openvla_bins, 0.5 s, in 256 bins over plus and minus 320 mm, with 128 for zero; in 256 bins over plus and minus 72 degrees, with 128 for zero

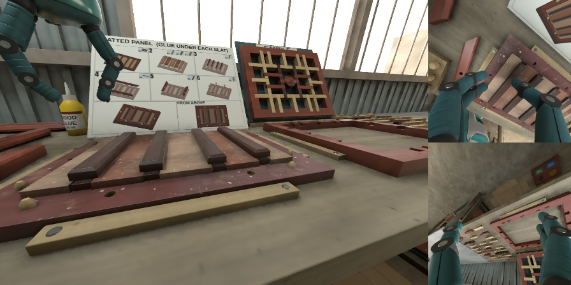R 428 -129 51, 23 83 51, -95 9 30, 126, tips 0 -75 146, 12 74 147, -12 74 147. L -200 -77 211, -1 96 27, 67 -20 71, 40, tips 0 29 146, 12 -28 147, -12 -28 147. Base. Head 14 17. Camera 94, 0 -96 -30

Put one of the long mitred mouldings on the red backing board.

128 128 128 128 128 128 255 128 128 128 128 128 128 128 128 128 75 118 140 129 89 117 81 128 128 128 128 128 128 128 128 128 128 128 128 128 128
